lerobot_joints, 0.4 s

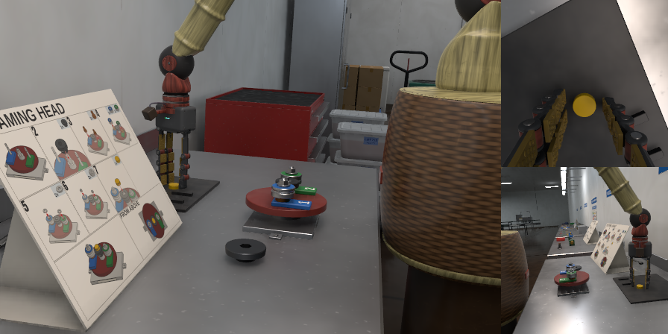R joints 5 47 31 69 0 33 110, 688 -59 34, 0 0 -100, -90 43 0, 44. Torso joints 410. Camera 264 1150 373, 19 -95 -23, -98 -20 5
{"j1.pos": 5.3, "j2.pos": 47.5, "j3.pos": 30.5, "j4.pos": 68.7, "j5.pos": 0.2, "j6.pos": 32.9, "j7.pos": 110.3, "grip.pos": 33, "t1.pos": 410.2}

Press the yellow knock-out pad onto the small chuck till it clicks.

{"j1.pos": 5.2, "j2.pos": 47.7, "j3.pos": 30.6, "j4.pos": 68.6, "j5.pos": 0.2, "j6.pos": 32.6, "j7.pos": 110.4, "grip.pos": 11, "t1.pos": 410.2}
